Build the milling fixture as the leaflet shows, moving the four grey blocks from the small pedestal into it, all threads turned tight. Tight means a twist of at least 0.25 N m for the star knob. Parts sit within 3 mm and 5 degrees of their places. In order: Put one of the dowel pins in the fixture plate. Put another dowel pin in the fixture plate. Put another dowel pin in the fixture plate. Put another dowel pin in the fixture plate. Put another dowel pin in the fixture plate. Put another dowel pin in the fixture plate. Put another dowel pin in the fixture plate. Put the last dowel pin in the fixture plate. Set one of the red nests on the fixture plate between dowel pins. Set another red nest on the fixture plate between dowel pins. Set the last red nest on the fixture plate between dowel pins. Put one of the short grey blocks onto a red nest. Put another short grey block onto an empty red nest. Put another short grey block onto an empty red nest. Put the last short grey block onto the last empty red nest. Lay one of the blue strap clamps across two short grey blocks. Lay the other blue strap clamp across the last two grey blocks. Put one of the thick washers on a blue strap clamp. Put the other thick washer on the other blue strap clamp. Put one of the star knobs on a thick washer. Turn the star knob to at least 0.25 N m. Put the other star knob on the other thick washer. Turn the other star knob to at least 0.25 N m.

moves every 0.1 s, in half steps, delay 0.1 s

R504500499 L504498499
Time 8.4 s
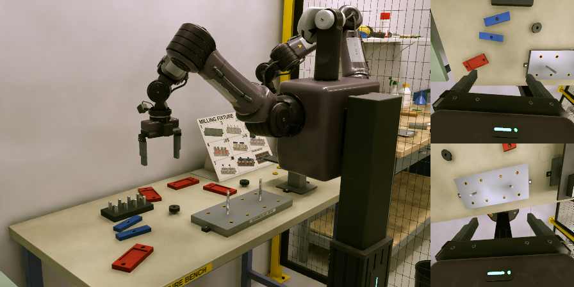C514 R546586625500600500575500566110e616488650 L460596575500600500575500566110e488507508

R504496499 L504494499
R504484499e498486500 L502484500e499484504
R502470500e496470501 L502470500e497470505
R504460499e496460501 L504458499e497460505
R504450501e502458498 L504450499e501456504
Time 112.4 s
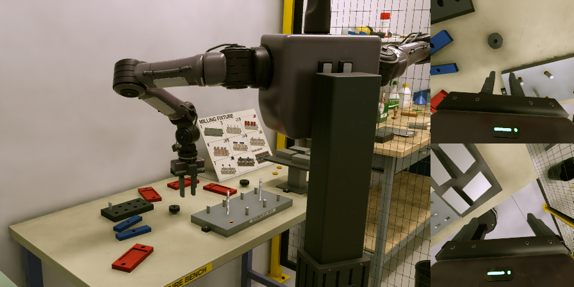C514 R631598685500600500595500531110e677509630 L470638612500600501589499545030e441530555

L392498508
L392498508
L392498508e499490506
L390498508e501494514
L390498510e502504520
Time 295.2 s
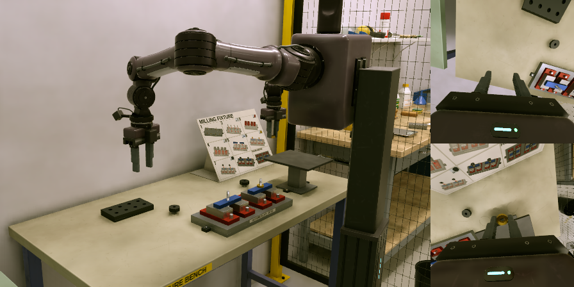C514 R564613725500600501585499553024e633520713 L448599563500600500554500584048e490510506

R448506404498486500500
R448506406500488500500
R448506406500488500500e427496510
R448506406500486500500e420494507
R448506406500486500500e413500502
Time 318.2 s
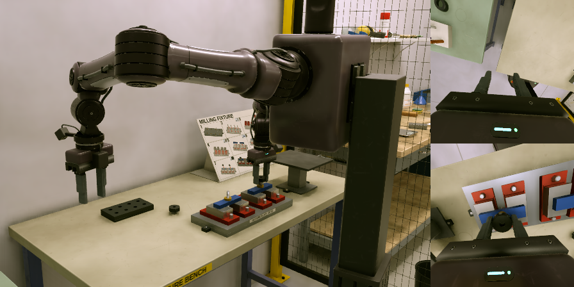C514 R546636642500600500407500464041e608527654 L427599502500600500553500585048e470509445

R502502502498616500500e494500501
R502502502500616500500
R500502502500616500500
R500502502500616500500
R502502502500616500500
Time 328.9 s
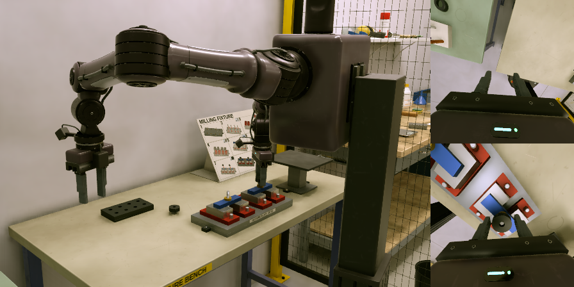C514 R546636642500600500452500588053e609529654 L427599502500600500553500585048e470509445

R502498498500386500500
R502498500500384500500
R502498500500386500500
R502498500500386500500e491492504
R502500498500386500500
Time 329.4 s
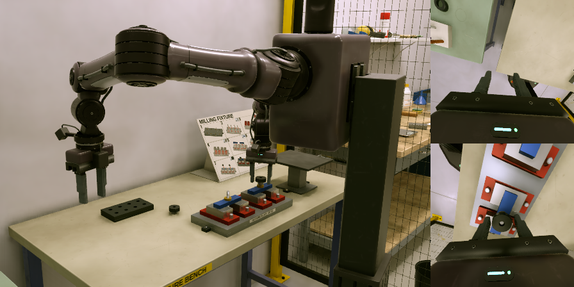C514 R546636642500600500400500499053e608528654 L427599502500600500553500585048e470509445

R502500498500384502500
R504500497500384500500
R502498500502386500500
R502498500500386502500e492492501
R502498500500384500500
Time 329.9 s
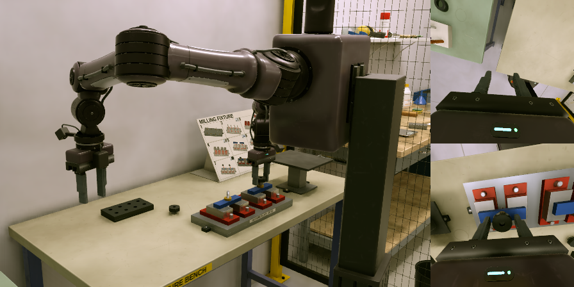C514 R546636642500600500446500416053e608527655 L427599502500600500553500585048e470509445

R502498500500386500500
R502500500500386500500
R502500500500386500500
R502498498500384500500
R502498498500386500500e491492504
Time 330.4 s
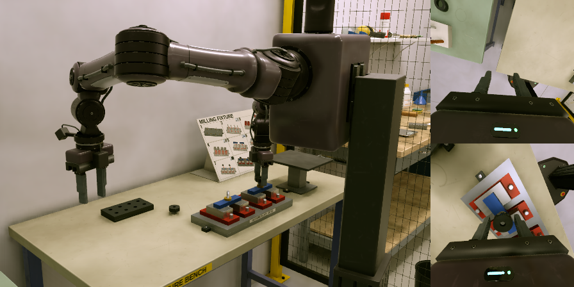C514 R546636642500600500559500419053e607526655 L427599502500600500553500585048e470509445

R502500500500386502500
R502498500500384502500
R504498499500400500500e486488503
R502498500502444500500
R500500500502482500500
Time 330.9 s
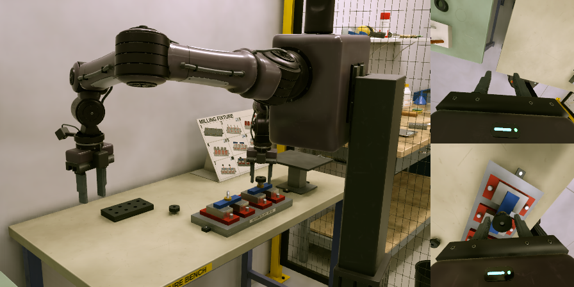C514 R546636642500600500600500494053e606523655 L427599502500600500553500585048e470509445

hold
hold
R504498499500502500460
R504498499500502500460
R502498500500500500460
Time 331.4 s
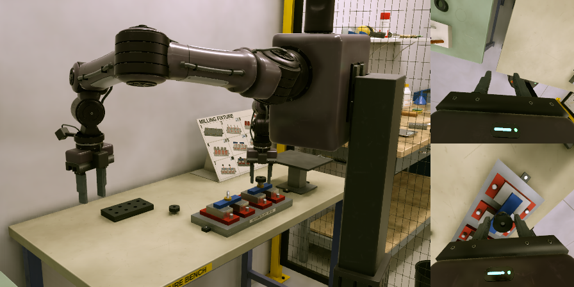C514 R546636642500600500600500496053e606523655 L427599502500600500553500585048e470509445

hold
R502498500500500500490
R502498500500500500490
R502498498500514500490
R502500498498558500500
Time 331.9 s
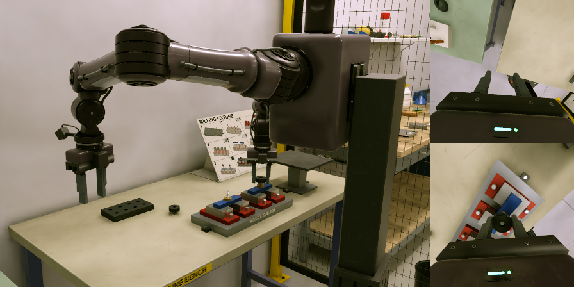C514 R546636642500600500600500495041e606524655 L427599502500600500553500585048e470509445

R502500500498598500500
R502500500498612500500
R502500500500614500500
R502500500500614500500e494502501
R502500500500614500500
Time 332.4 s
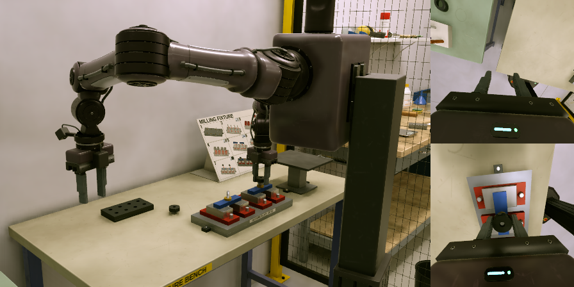C514 R546636642500600500556500417040e607525655 L427599502500600500553500585048e470509445

R500500500500616500500
R500500500500616500500
R500500500500614500500
R500500500500614500500
R500500502498616500500e494498501
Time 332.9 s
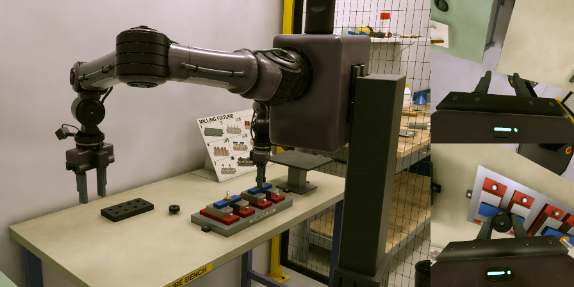C514 R546636642500600500452500412040e608527655 L427599502500600500553500585048e470510445

R500500502498616500500
R500500502500616500500
R500500502500614500500
R502500502500614500500
R502500502500616500500
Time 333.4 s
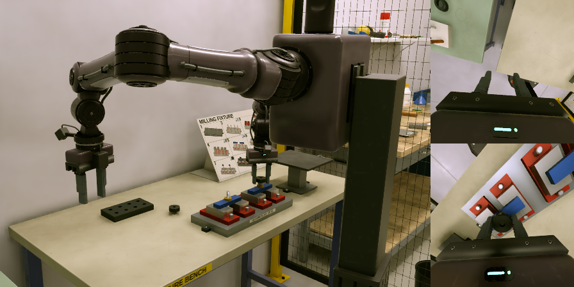C514 R546636642500600500401500513040e608528655 L427599502500600500553500585048e470509445

R502500502500616500500
R502500502500614500500e494500501
R502500502500614500500
R502500502500616500500
R504500501500616500500
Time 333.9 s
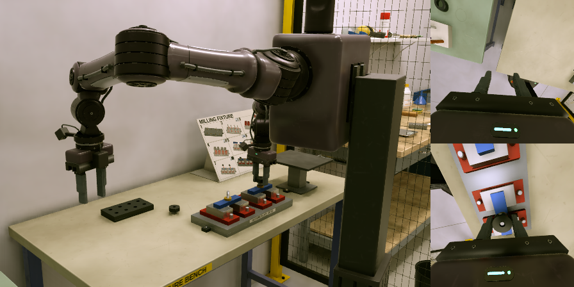C514 R546636642500600500456500590040e609529654 L427599502500600500553500585048e470509445

R504500501500614500500
R504500501500614500500
R504500501500600500500
R504498499500558500500e494500501
hold
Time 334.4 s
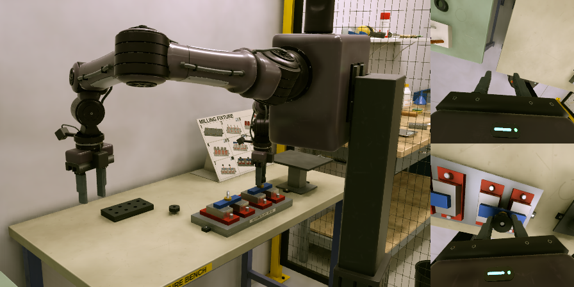C514 R546637642500600500551500586040e609530654 L427599502500600500553500585048e470509445

hold
hold
R504498499498500500512
hold
hold
hold
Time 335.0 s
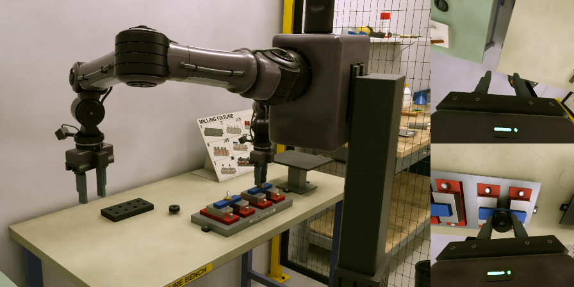C514 R546636642500600500553500585049e610530654 L427599502500600500553500585048e470509445

hold
hold
R500500500500484500500
R500500498500442500500
R502500498500404500500
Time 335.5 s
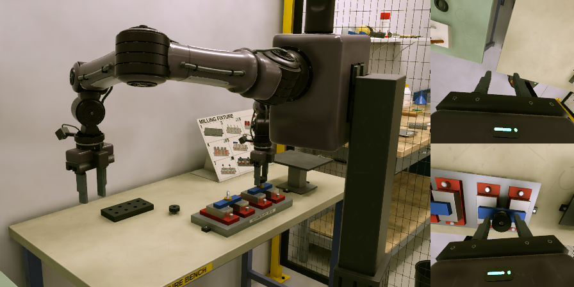C514 R546637642500600499536501593052e609530654 L427599502500600500553500585048e470509445

R504498499500388502500
R504498499500386502500e494490503
R502498498502384500500
R500498500502384500500
R502500500500386500500
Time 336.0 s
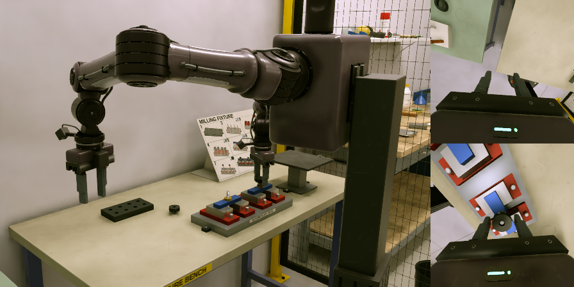C514 R546636642500600500434500575052e608528654 L427599502500600500553500585048e470510445

R502500500498386502500
R502500498500384502500
R502498500500384500500e486496503
R502498500500386500500
R502498500500386502500
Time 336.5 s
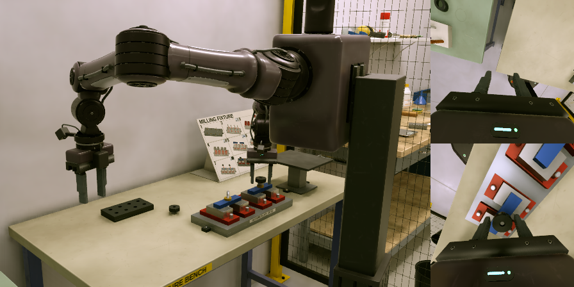C514 R546636642500600499401500487052e608527655 L427599502500600500553500585048e470509445

R502500498500384502500
R502498500500386500500e491492504
R502498500500386500500
R500498500500386502500
R502500498500386502500
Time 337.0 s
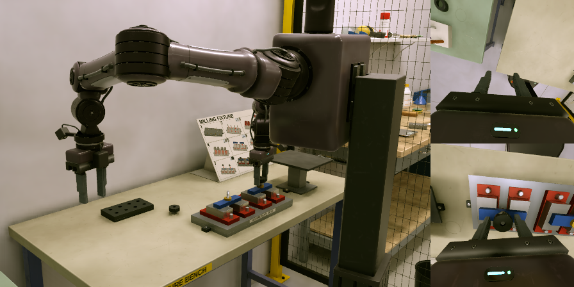C514 R546636642500600499465500406052e607526655 L427599502500600500553500585048e470509445

R502500498500384502500e488492502
R502500500500384500500
R502498500500386500500
R504498499500386500500
R502498500500386502500
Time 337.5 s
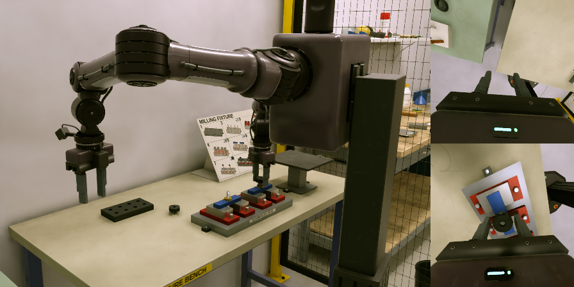C514 R546637642500600500567499426052e606525655 L427599502500600500553500585048e470509445

R502500500500386502500e490494502
R502500500500400500500
R502498500500442500500
hold
hold
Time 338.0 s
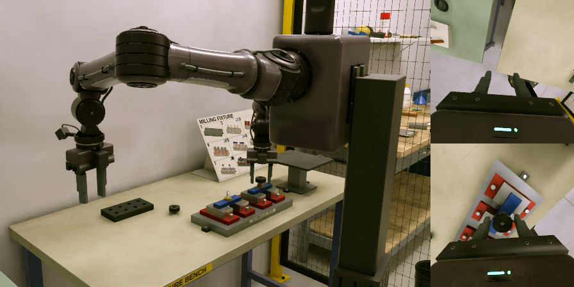C514 R546637642500600500600500497052e606524655 L427599502500600500553500585048e470510445

R502498498500500500460
R502498498500500500460
R502498500500500500460
hold
R502500500500500500460
R502500500500500500490
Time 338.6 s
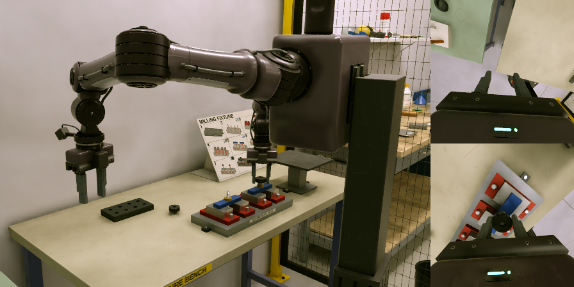C514 R546636642500600499600500497041e606524655 L427599502500600500553500585048e470510445

R502500500500502500490
R502500500500536500490
R502500500502582500500e492500501
R502500500502608500500
R502500500500614500500
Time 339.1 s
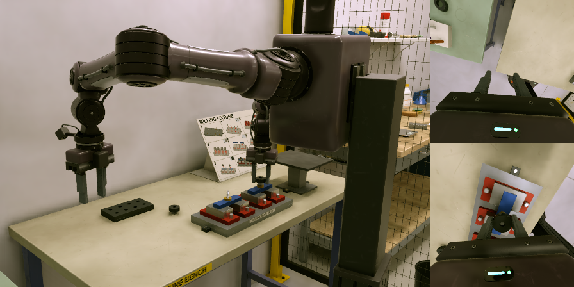C514 R546636642500600500579500439041e606524655 L427599502500600500553500585048e470509445

R502500500500614500500
R502500500500614500500
R502500500500616500500e492500501
R500500500500616500500
R500500500500614500500
